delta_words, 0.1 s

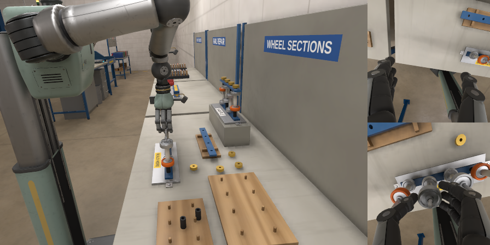R -89 346 895, 1 100 0, -10 0 -100, 44, tips 0 -31 145, 23 28 146, 0 31 147, -23 28 146. L -127 186 1243, 0 100 0, 18 0 -98, 126, tips 0 76 145, 23 -74 147, 0 -74 147, -23 -74 147. Base. Camera 488, -2 35 94, 100 5 0

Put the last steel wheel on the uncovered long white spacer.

R right 0 tipaway 0 close 3t500502500i500500500m500498500r500500500 L right 0 B500500500
